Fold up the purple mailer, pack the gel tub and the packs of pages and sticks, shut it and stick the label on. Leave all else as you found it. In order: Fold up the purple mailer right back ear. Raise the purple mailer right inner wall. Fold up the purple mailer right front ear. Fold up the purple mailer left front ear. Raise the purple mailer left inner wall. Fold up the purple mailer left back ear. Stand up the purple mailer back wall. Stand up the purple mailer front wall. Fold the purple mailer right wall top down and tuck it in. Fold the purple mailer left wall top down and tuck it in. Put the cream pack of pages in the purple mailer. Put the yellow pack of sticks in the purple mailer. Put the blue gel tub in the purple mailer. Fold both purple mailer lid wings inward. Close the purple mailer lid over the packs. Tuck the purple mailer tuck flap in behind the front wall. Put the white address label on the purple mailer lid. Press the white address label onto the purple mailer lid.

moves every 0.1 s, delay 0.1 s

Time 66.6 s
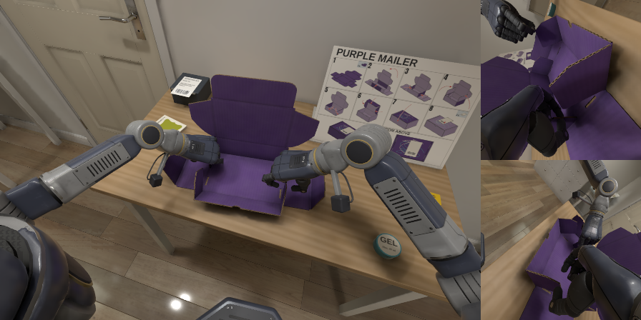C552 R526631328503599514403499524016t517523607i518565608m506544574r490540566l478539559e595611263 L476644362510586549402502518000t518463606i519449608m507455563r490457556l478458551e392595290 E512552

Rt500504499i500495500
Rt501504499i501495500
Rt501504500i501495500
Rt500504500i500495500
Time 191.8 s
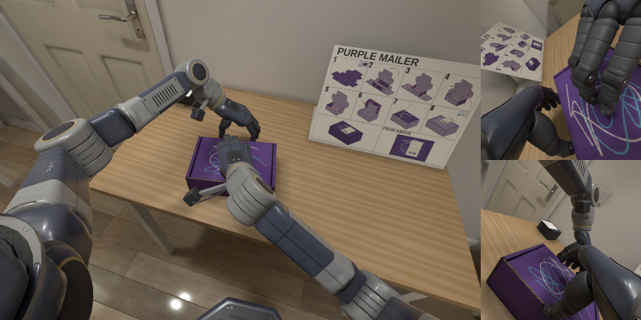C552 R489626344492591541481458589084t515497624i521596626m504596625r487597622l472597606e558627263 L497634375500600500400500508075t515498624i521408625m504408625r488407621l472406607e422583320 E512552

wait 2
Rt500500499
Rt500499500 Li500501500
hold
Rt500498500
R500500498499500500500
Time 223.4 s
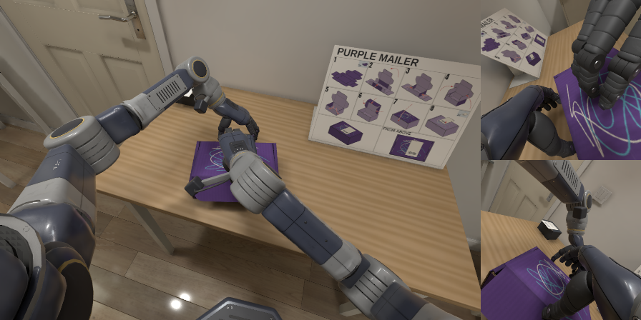C552 R491619343492593536479464591089t516493624i521596626m504596625r487597622l472597606e559624269 L496635372499598483400499498076t515499624i521408625m504408625r488407621l472406607e426583322 E512552

Rt498510501
Rt498510501
Rt498511501
hold
Rt498511502
Rt498511502
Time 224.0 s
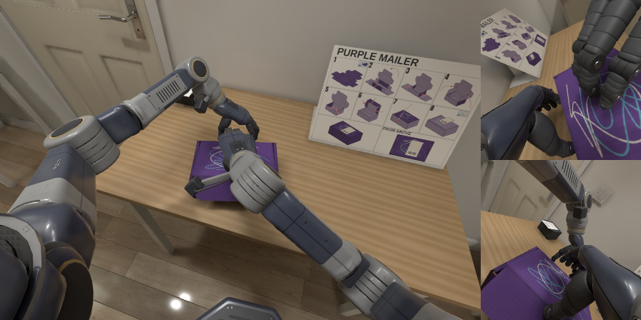C552 R491619343492593535479464591086t516495624i521596626m504596625r487597622l472597606e559624269 L496634373499598483400499498076t514499624i520408626m504408625r488407621l472406607e426583322 E512552

R501497498502500500500t499509501m500499500r500495500l500496502 L500496499501500500500e498495501
R503494491505499501500t500511501i500497500m500498500r500494500l500495502 L498485501503500500500t504499501
R504491485508498502500t500511501m500498500 L495475501505499498500i501501499
R504489481508498502500t499499500i500499500r500502500l500502499 L489472498506498494500i501500499
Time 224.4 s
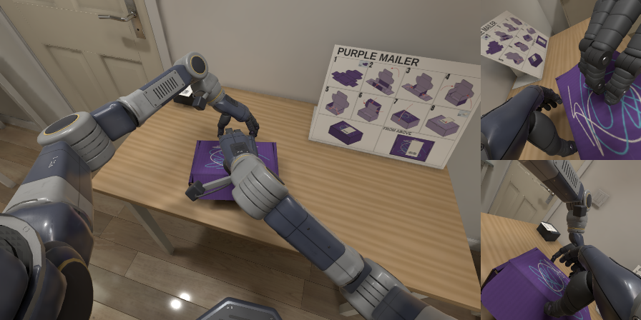C552 R491617340491591539479460589077t516502625i521594626m504595625r487592622l472593608e559625267 L496630373500599486400499498075t516498625i521408626m504408625r488407621l472406607e424581322 E512552

R504488478508497502500 L485475494506496490500t500501500
R506487477510497503500 L482483489505495487500t498501499i500499500
R508486477511497503500 L481488485504494485500e467520471
R509484476512496504500 L481490484504494484500
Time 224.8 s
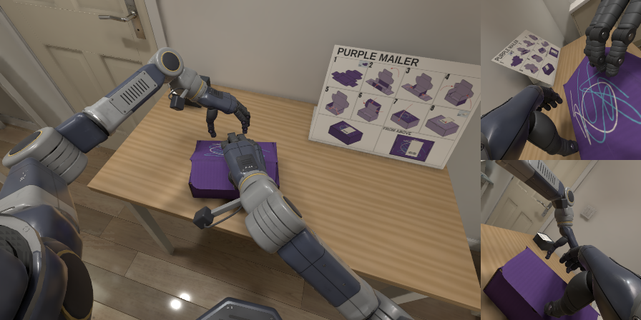C552 R493612332486585551477447581080t515500625i521594626m504594625r487594622l472596607e561630255 L489621371516598494402516493076t516498625i521407625m504408625r488407621l472406607e412584315 E512552

R509485478511496504500 L481490484504494483500t499500500
R507488482509497503500 L481490484504494484500
R505492489506498502500 L481491484504494484500
R503496495 L482492485504494484500
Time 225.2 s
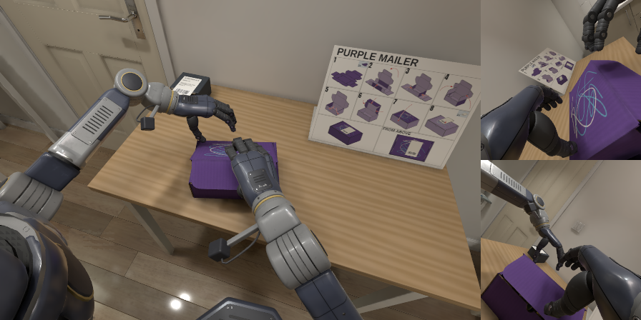C552 R496606324479575563476434571080t515499625i521594626m504594625r487594622l472596606e555634228 L480616364543590504411543485076t515499624i521407625m504408625r488407621l472406607e399599295 E512552

L482492484503495484500
L482492483503495484500e501526462
L484495481504494485500e505526461
L488502477503495488500e511527461
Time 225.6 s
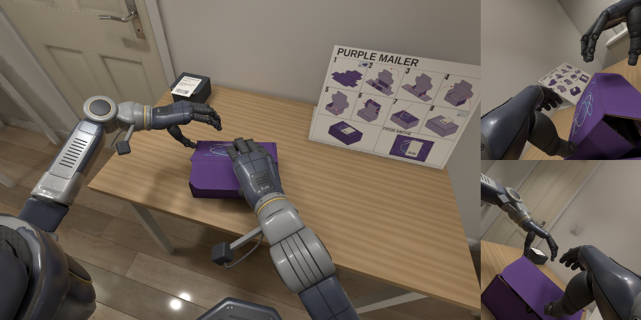C552 R497605324478575563476433570080t515499625i521594626m504594625r487594622l472596606e554634227 L474613358561578512424562481076t515499624i521407625m504408625r488407621l472406607e399609282 E512552

L494509475502497491500e514524466
L500512479
L502511485
L502506492
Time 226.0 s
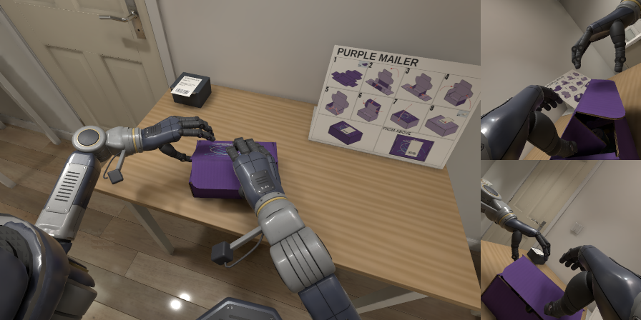C552 R497605324478575563476433570080t515499625i521594626m504594625r487594622l472596606e554634228 L472617349568571517432571479076t515499624i521407625m504408625r488407621l472406607e405620266 E512552

hold
hold
hold
hold
R501504500 L501506500500501501500
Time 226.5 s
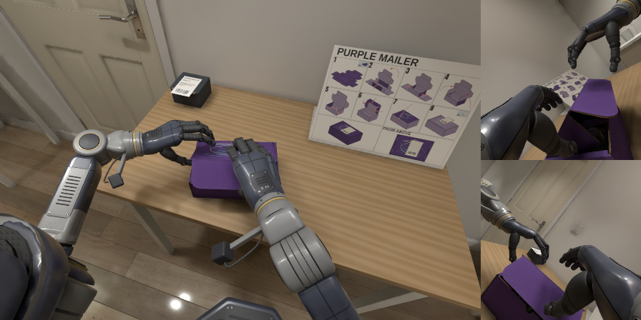C552 R497605324478575563476433570080t515499625i521594626m504594625r487594622l472596606e554634228 L472618348568571517432570479076t515499624i521407625m504408625r488407621l472406607e405620265 E512552

R501509500 L501513500500502502500
R501511501 L501513500500500501500
R501509501e490497483 L500509499500498499500
R501506500e492498488 L501508499t499504500
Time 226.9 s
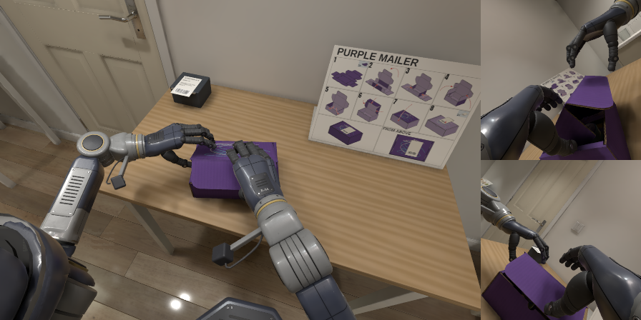C552 R497609325478575563476433570080t515499625i521594626m504594625r487594622l472596606e551634222 L472621349568572517431570480072t516495625i521407625m504408625r488407621l472406607e406621265 E512552

L503506500500500499500
Lt499509499
Lt499511499
Lt499512499
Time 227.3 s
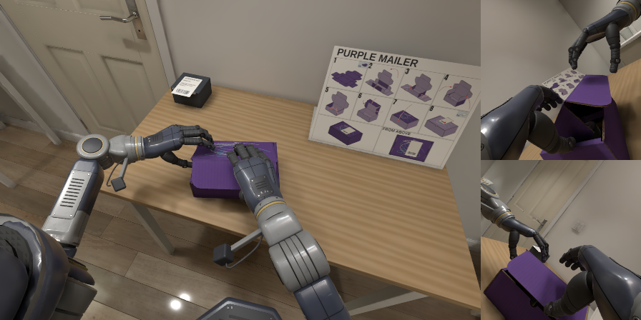C552 R497610325478575563476433570080t515499625i521594626m504594625r487594622l472596606e550634221 L471622349568571517432570479070t516492625i521407625m504408625r488407621l472406607e407621265 E512552

Lt499513499
R501499500 Lt499514499
R501499501 Lt499515499
Lt499516498
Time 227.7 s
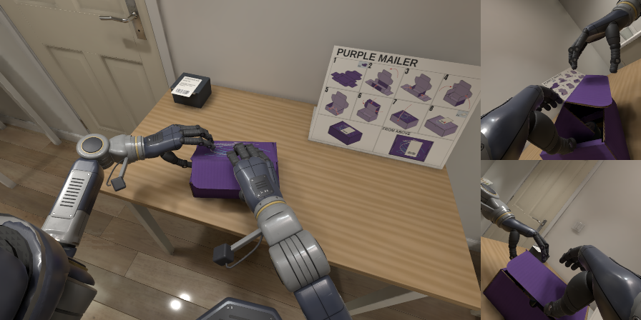C552 R497610325478574563476433570080t515499625i521594626m504594625r487594622l472596606e550634222 L471622349568571517432570479071t515494625i521407625m504408625r488407621l472406607e406621265 E512552

Lt499516498
R501500500 Lt499517497
L503507500t499518497
R501504503 Lt499518497
R501511509 Lt499519497
R501514513
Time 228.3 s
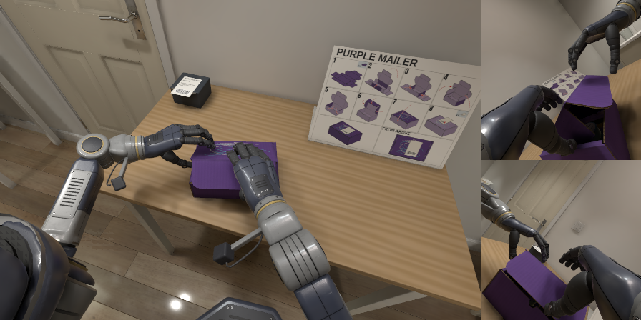C552 R497611326478574563476433570080t515499625i521594626m504594625r487594622l472596606e550634222 L471621349568571517432570479072t515495625i521407625m504408625r488407621l472406607e406621265 E512552

R502512513 Lt499520496
R502509514
R501508515
R501508516t500501500 Lt500518496
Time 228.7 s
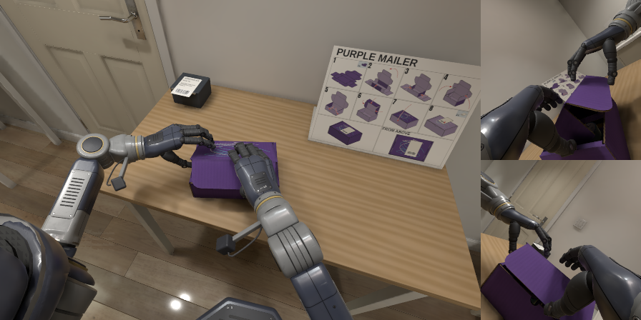C552 R497616332478575563476433570081t515498624i521594626m504594625r487594622l472596606e551634224 L471621349568571517432570479073t515496624i521407625m504408625r488407621l472406607e406621265 E512552

R501507517 Lt500518496
R501506517
R501505516t499503500 Lt500517497
R501503512 L503507500501502502500t501514497
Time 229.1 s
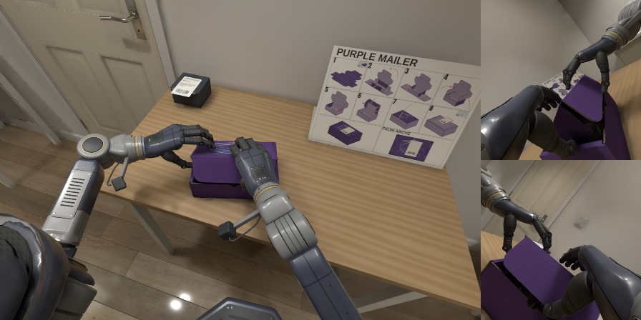C552 R498619339478575563476433571082t516497624i521594626m504594625r487594622l472596606e556634232 L471622349568571517432570479073t515496623i521407625m504408625r488407621l472406607e406621265 E512552

R500500506t499504500 L505508499501505507500
R500498501 L506508498501507510500
R500498500 L507508497502508511500
R500500499 L507508497502509513500t500519499i500506501m500502500r500506500l500506502e487485517
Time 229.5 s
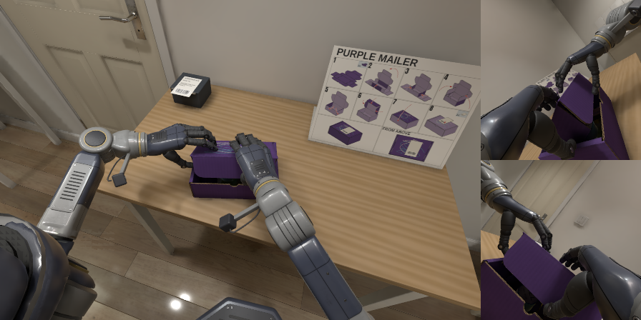C552 R498620342478575563476434571081t516499624i521594626m504594625r487594622l472596606e558634236 L473623349561578513423562486073t516495622i521407625m504408625r488407621l472406607e402616271 E512552

R500503497t499503501 L507509496502509515500t500519498e487482520
R501503496t498504501 L506510497502507512500t500517498m500502500r500505500e492487515
L503510498501503506500t500516498i500503500m500502500r500504500l500503500
Lt500514499i501500500m500501500r500494500l500494498
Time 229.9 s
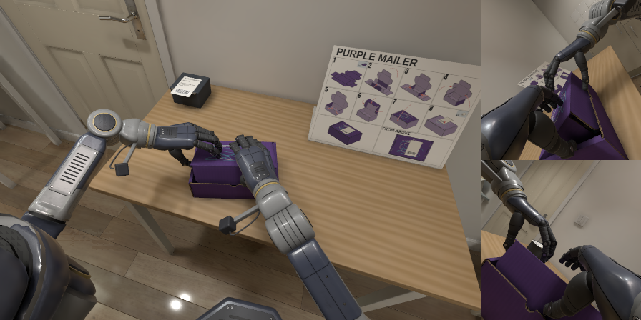C552 R498620341478575563476433571081t515498624i521594626m504594625r487594622l472596606e557634233 L474623348546588510412547496070t515497623i521413626m504410625r488413621l472412609e397610278 E512552

Lt500512499
Lt500511499i500501500
Rt499505500 L501506500500501501500t500500503i500502500m500501500
L502502499501503503500t500499503i500503500
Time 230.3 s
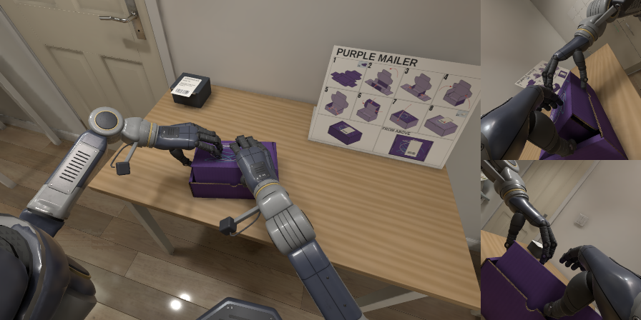C552 R498620341478575563476433571081t515498624i521594626m504594625r487594622l472596606e557634234 L474624347545589510411546496068t515495625i521412626m504411625r488407621l472406607e397609278 E512552

R504502498497499498500 L502501498500502505500t500499501i500504500
R511504492492496496500t499505501 L499501497498498507500t500498500m500501500
R516505486488494495500 L497500495496496508500t500497500i500504500
R516505483486494494500t500499500 L497499494495495508500t500497500i500503500
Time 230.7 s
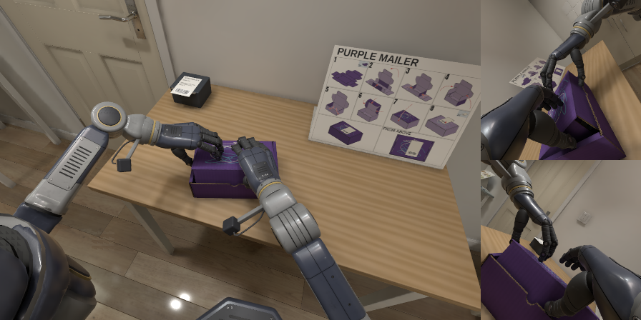C552 R500622339479579558472438574077t514502624i521594626m504594625r487594622l472596606e557634233 L474624346538592509408538496064t515492627i520415626m504411625r488407621l472406607e396607279 E512552

R516506484486494493500t501497500 L497500495496495509500t500496500i500504500m500502499
R516506486486494494500t501496499 L497500497496495508500t500499500i500502500m500501499
R511504491491496496500 L499500497497497505500t500519497i501491500m500495500
Rt500499500 L500500498t500511497i501489500
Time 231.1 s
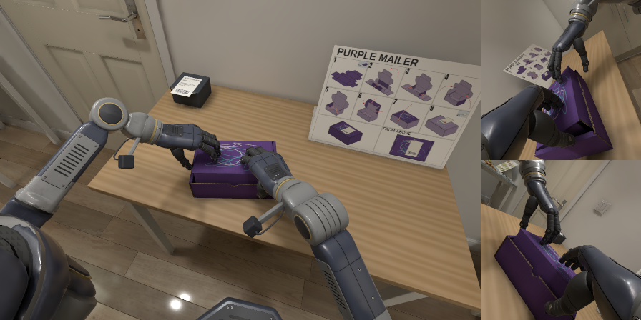C552 R507625332482591538460458582079t515500625i521594626m504594625r487594622l472596606e560634237 L472624345525597505404526487058t515488627i520416626m504413625r488407621l472406607e393602281 E512552

Li501490499
Li500498499
R501499498 Li500501500
R502499497499499500500 L501499499500499501500i500502500
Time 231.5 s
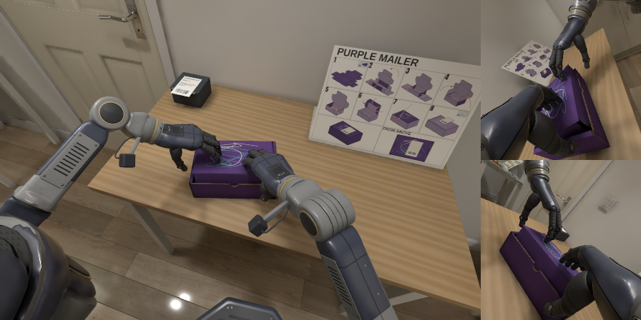C552 R508625331483592536459460582080t515499625i521594626m504594625r487594622l472596606e561634238 L472624344524597504404524486077t515499624i521406625m504408625r488407621l472406607e392602281 E512552

R502501495497499499500 L501501499499499503500
R502506495494499497500 L501505497499499507500
R501512495492500496500 L501508496499500511500
R501513496492500496500 L502510496498500511500
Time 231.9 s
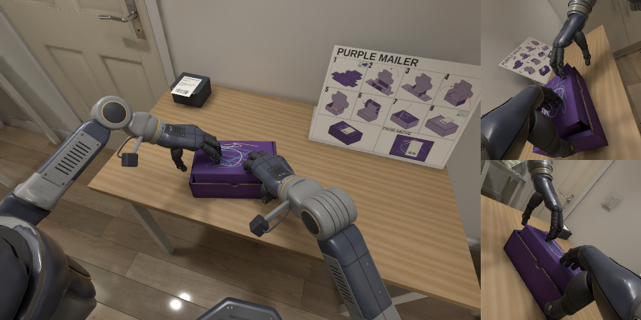C552 R509627329485594529457467584080t515499625i521594626m504594625r487594622l472596606e563633241 L472626344516599503403517484077t515499624i521407625m504408625r488407621l472406607e392599284 E512552

R500512497493500497500 L501510497498500508500
R500509498 L501506498499500506500
R500506498 L501503498500500505500
hold
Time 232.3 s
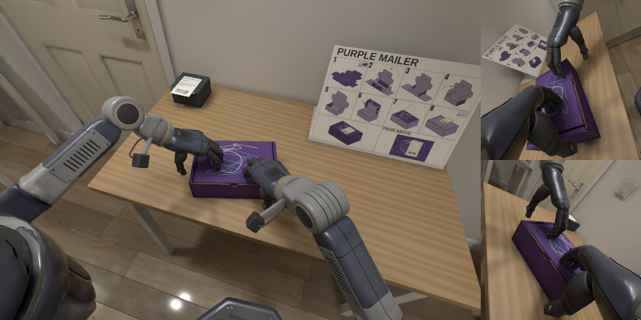C552 R508632328489597522456476586080t515499625i521595626m504594625r487594622l472596606e564632243 L471629343506600501401506484077t515499624i521407625m504407625r488407621l472406607e392597286 E512552

L501501499
hold
Lm500501500
hold
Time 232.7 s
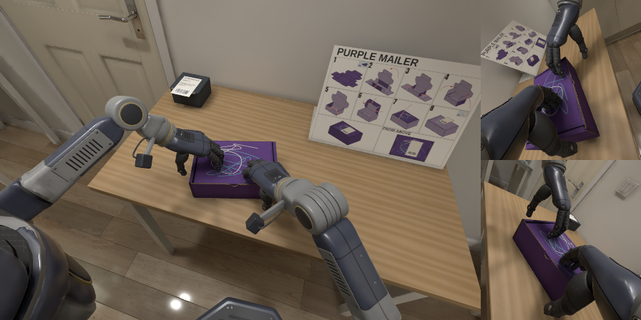C552 R508632328489597522456475586080t515499625i521595626m504594625r487594622l472596606e563633242 L472630343504600501401504484077t515499624i521407625m504407625r488407621l472406607e392596287 E512552

Lm500501501
R500500498
hold
L500500499
hold
Lm500501500
hold
R500500499
R500501498
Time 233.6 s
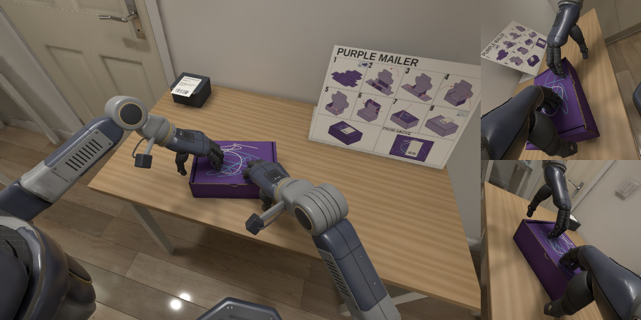C552 R508632327489597522456475586080t515499625i521595626m504594625r487594622l472596606e563633242 L471629343504600501401504484077t515499624i521407625m504407625r488407621l472406607e392596287 E512552

R500503497
R501503498
R501503499
R501504499
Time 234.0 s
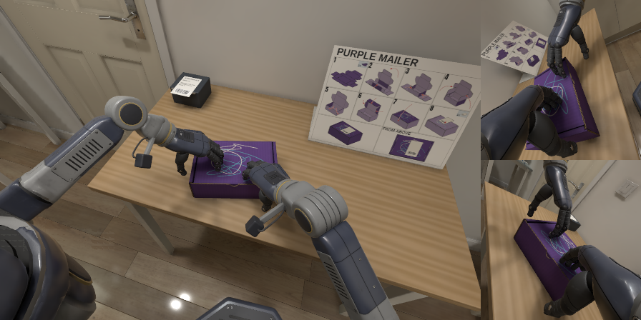C552 R508633327488597523456475586080t515499625i521595626m504595625r487594622l472596606e562633240 L471630343504600501401504484077t515499624i521407625m504407625r488407621l472406607e392596287 E512552

R501505499
R500506499m501498501
R500506499 Lm500502500
Rm501497502
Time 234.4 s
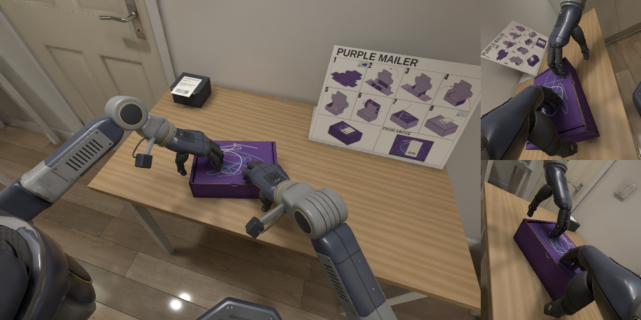C552 R508633327488596524456473586081t515499625i521595626m504596624r487594622l472596606e561634239 L471630343504600501401504484077t515499624i521407625m504407625r488407621l472406607e392596288 E512552

hold
hold
hold
R500508499
R500509499m500496502
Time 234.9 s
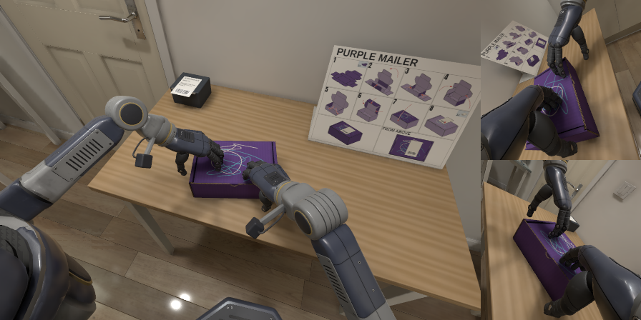C552 R508633328488596524456473586080t515499625i521595626m504595625r487594622l472596606e561634238 L471630343504600501401504484076t515499624i521407625m504408625r488407621l472406607e392596288 E512552

R500510499 Lm500501500
R500512499
R500513499
R500514499
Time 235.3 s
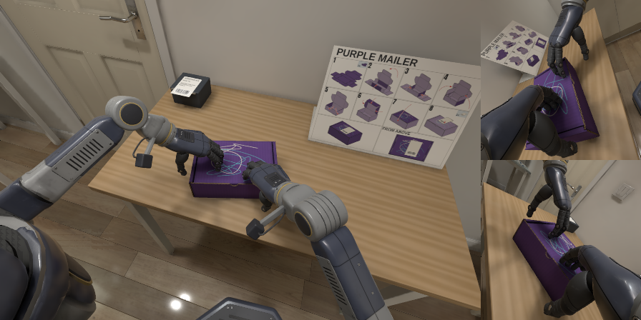C552 R508634328487596526456471585080t515499625i521595626m504595625r487594622l472596606e560634237 L471630344503600501401504484076t515499624i521407625m504408625r488407621l472406607e392596288 E512552

hold
Rm501495502
hold
Lm500499500
R500512499t500498500i500502500m501496502r500502500l500501500 L501498500t500502500i500498500m500497500r500498500l500499499
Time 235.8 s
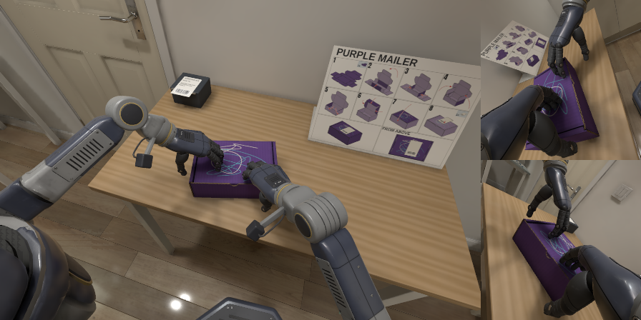C552 R508634328487595527456470585081t515499625i521595626m504596625r487594622l472596606e559634236 L471630344503600501401504484076t515499624i521407625m504409625r488407621l472406607e392596288 E512552

R500505499m501497502 L502490502
R500496499r500502500 L505482506499501500500
R497489500495500498500 L515486518499503501500e509485528
R493483502496501499500m500498500 L525494531500504501500e519484539
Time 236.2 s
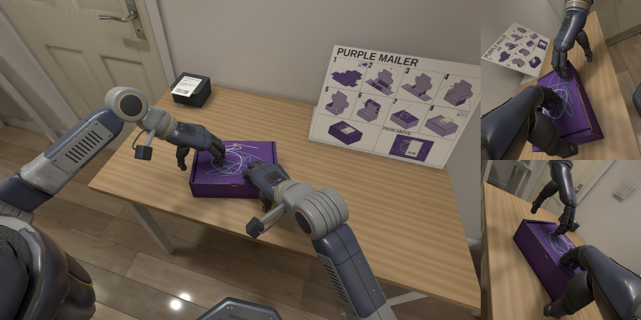C552 R508631327489597523456475586082t515497625i521597626m505593627r487597622l472596606e563633242 L475624347503600500401503486080t515501624i521406625m504406625r488405621l473408608e394592294 E512552

R484485508497504499500m499502499 L530498537500504501500e527486541
R475490515497507499500m499503499 L530500537501505501500e532487539
R470492518497508499500 L530500537501505501500
R471493517497507499500 L529500536501504501500
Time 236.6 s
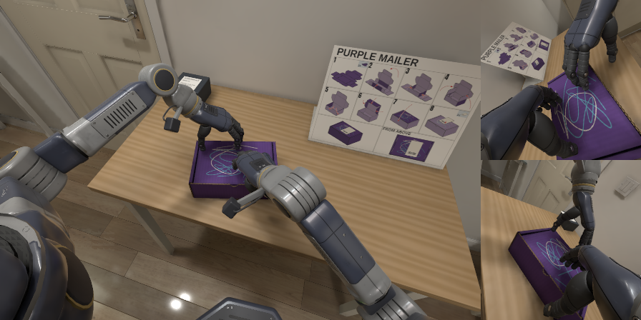C552 R500627332492598519462479590083t515497625i521597626m504595626r487597622l472596606e566628257 L486624361501600500400501492080t515501624i521406625m504406625r488405621l473408608e403588307 E512552

R476494513498506499500 L524499529501504501500
R483495509499505499500 L518500521501503501500
R491497504 L510499510
hold
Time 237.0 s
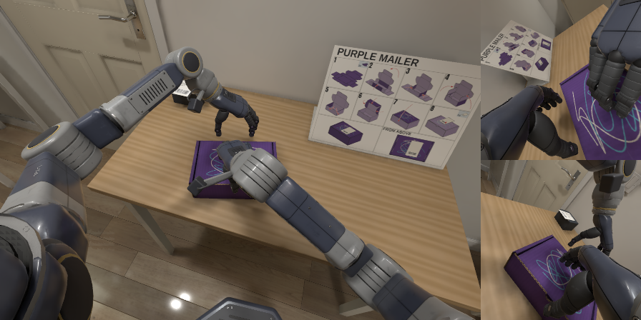C552 R490625338495598517470483594084t515497625i521597626m504596626r487597622l472596606e560620273 L496625373500600500400500498080t515501624i521406625m504406625r488405621l473408608e419583319 E512552

L500499499
L500500499500500500500
hold
hold
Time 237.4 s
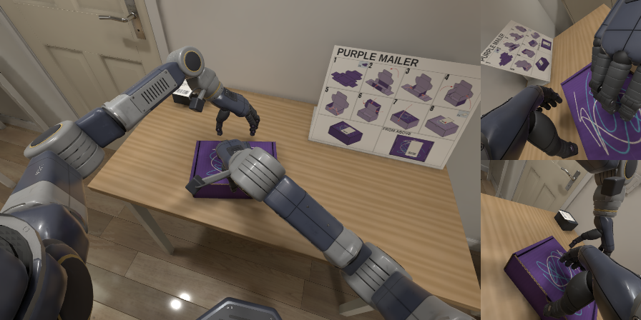C552 R490625338495598517470482594084t515497625i521597626m504596626r487597622l472596606e560621274 L496625373500600500400500497080t515501624i521406625m504406625r488405621l473408608e419583319 E512552

hold
hold
R500506502 L500508501
R500513506 L500517503
R501513506 L500520501e503506499
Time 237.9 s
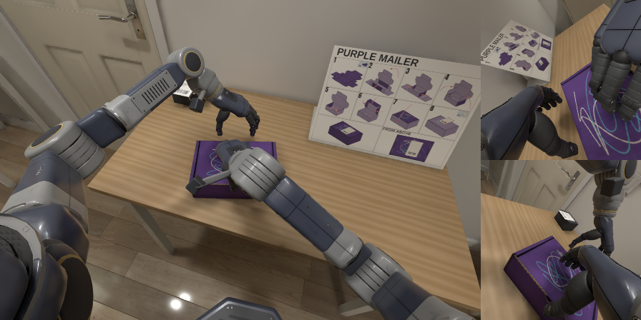C552 R490627339495598517470482594084t515497625i521597626m504596626r487597622l472596606e560621273 L496627374500600500400500497080t515501624i521406625m504406625r488405621l473408608e420585319 E512552

R501509504 L500517499
R501505504 L500512498
R501502506 L500508496
R501500507e503496506
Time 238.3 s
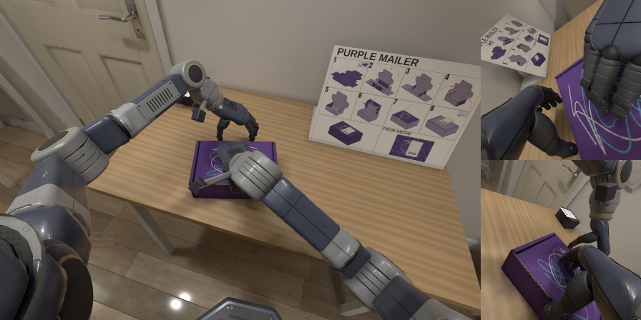C552 R490631341495598517470483594084t515497625i521597626m504596626r487597622l472596606e560621272 L495634374500600500400500497080t515501624i521406625m504406625r488405621l473408608e420587318 E512552

R500500506
R501500504
R501500502
R501499501t499504501
